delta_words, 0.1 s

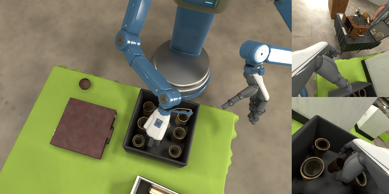R 74 1189 245, 4 100 -3, -52 0 -86, 79, tips 21 17 177, 34 116 178, 9 117 178, -14 57 94, -30 56 85. L 420 941 296, -48 66 -58, -88 -38 29, 136, tips 21 16 175, 30 -148 177, 6 -149 178, -18 -150 173, -40 -147 146. Camera 1298, 0 93 37, 100 0 0

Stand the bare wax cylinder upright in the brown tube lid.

R right 1 down 8 tipaway 0 close 1t500500500i500500500m500500500r500500499l500500500 L right 0t500500500i500500500m500500500
